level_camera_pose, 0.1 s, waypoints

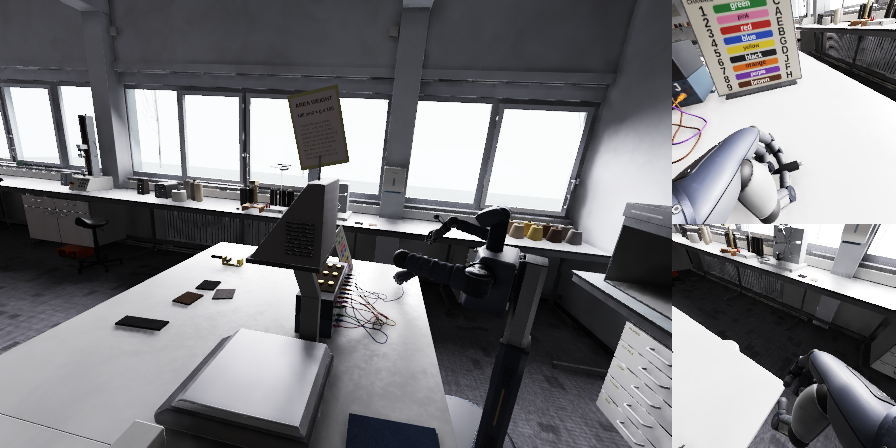R 637 539 1749, -46 88 -13, -7 10 99, 7, tips 17 32 106, 18 63 108, 6 43 74, -10 40 66, -22 39 60. L 454 752 1595, 5 89 46, 99 0 -10, 1, tips 18 -34 105, 19 -57 107, 7 -44 71, -10 -40 63, -21 -40 56. Base. Camera 761, 2 25 97, 100 -7 0
R659635687454588487493510599007t500500500i500500500m500500500r500500500l500500500 L614688649505589546599500490001t500500500i500500500m500500500r500500500l500500500 B500500500

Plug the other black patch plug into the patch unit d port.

R659635687454588488493510599007r500500499 L614683649505588546599500490000t500496498i500503499m500500498r500500498l500500498
